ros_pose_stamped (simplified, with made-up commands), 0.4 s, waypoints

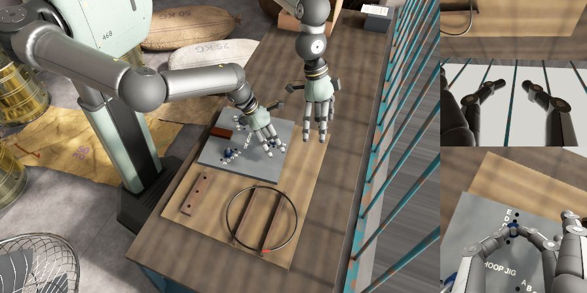R 587 148 101, 44 25 -86, 60 -80 7, 8, tips 0 -14 144, 23 81 144, 0 11 146, -23 78 145. L 748 152 263, 41 -5 -91, -6 100 -8, 26, tips 0 23 145, 23 -103 129, 0 -21 146, -23 -103 129. Base. Camera 877 -510 929, -39 49 -78, 82 57 -6
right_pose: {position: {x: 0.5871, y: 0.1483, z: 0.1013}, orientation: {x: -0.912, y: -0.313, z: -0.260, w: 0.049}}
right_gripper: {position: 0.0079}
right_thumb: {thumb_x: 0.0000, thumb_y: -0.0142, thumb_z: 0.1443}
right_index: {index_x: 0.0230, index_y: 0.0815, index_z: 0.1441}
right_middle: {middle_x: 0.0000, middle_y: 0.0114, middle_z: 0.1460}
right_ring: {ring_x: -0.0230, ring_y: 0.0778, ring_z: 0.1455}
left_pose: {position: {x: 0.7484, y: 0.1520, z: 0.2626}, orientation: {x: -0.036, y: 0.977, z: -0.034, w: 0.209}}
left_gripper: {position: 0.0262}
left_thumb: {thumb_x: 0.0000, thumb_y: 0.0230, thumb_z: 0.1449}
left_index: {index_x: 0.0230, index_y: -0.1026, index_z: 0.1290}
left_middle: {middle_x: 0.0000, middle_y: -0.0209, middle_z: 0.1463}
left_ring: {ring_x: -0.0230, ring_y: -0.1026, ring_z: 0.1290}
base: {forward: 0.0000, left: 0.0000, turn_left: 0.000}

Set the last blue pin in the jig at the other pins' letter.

right_pose: {position: {x: 0.5870, y: 0.1483, z: 0.0887}, orientation: {x: -0.912, y: -0.313, z: -0.260, w: 0.049}}
right_gripper: {position: 0.0000}
right_thumb: {thumb_x: 0.0000, thumb_y: -0.0032, thumb_z: 0.1399}
right_index: {index_x: 0.0230, index_y: 0.0812, index_z: 0.1442}
right_middle: {middle_x: 0.0000, middle_y: -0.0065, middle_z: 0.1380}
right_ring: {ring_x: -0.0230, ring_y: 0.0777, ring_z: 0.1456}
left_pose: {position: {x: 0.7485, y: 0.1519, z: 0.2626}, orientation: {x: -0.036, y: 0.977, z: -0.033, w: 0.209}}
left_gripper: {position: 0.0264}
left_thumb: {thumb_x: 0.0000, thumb_y: 0.0229, thumb_z: 0.1449}
left_index: {index_x: 0.0230, index_y: -0.1027, index_z: 0.1287}
left_middle: {middle_x: 0.0000, middle_y: -0.0212, middle_z: 0.1464}
left_ring: {ring_x: -0.0230, ring_y: -0.1027, ring_z: 0.1287}
base: {forward: -0.0001, left: 0.0000, turn_left: 0.000}
